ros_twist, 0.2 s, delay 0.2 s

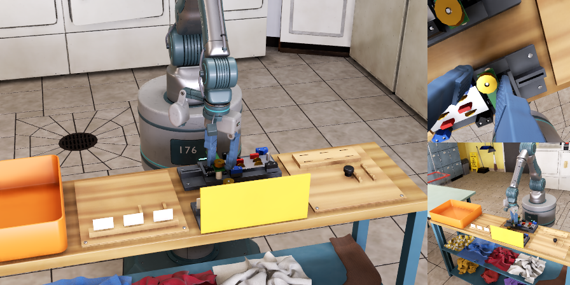R 483 29 869, -3 -5 -100, -52 -85 6, 38. Base. Camera 1927 -116 1725, -87 9 -48, 10 99 0

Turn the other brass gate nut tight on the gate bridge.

twist: {linear: {x: 0.000, y: 0.000, z: 0.000}, angular: {x: 0.00, y: 0.00, z: 0.00}}
gripper: {position: 0.038}
cmd_vel: {linear: {x: 0.000, y: 0.000}, angular: {z: 0.00}}
